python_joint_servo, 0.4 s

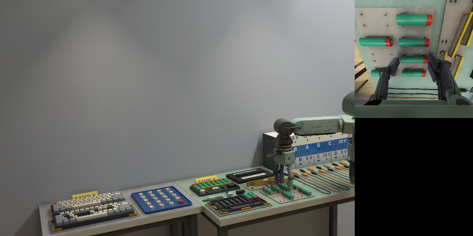R joints 66 102 -80 125 -74 91 -15, 606 -10 833, 0 0 -100, 97 -25 0, 69. Torso joints 561. Camera -548 1328 1453, 81 -56 -18, -58 -82 -6
arm.servo_j([1.152, 1.786, -1.391, 2.185, -1.291, 1.592, -0.263])
arm.gripper.move(0.069)
torso.move(0.561)

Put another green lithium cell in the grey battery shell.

arm.servo_j([1.151, 1.782, -1.399, 2.188, -1.298, 1.588, -0.262])
arm.gripper.move(0.060)
